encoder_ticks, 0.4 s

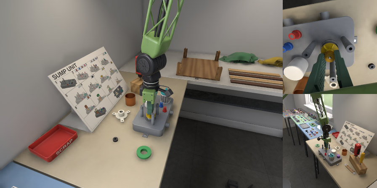R joints -1 46 119 0 15 154, 750 14 74, 0 0 -100, -46 89 0, 21. Torso joints 761. Camera 387 480 546, 56 -63 -53, -75 -66 -2
2034,2570,3405,2045,2216,3803,21,761

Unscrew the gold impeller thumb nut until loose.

2034,2570,3406,2044,2215,3569,12,761
